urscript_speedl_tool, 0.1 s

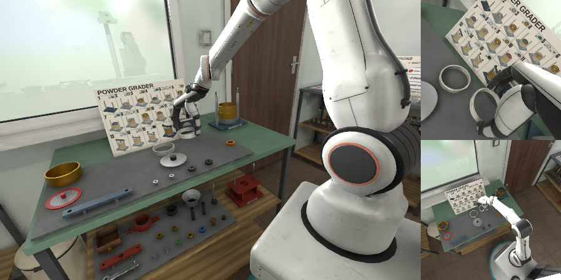R -119 316 793, 1 100 0, -79 0 61, 85, tips 21 14 177, 34 120 178, 9 121 178, -14 59 80, -31 59 73. Base. Camera 392, -2 43 90, 100 6 0

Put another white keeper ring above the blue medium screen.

speedl(in_tool([-0.101, -0.042, -0.160, 0.00, 0.00, 0.00]), a=5)
rq_move(123)
set_thumb([0.000, 0.000, 0.000])
set_index([0.000, 0.000, 0.000])
set_middle([0.000, 0.000, 0.000])
set_ring([0.000, 0.000, 0.000])
set_little([0.000, 0.000, 0.000])
set_base([0.000, 0.000, 0.00])
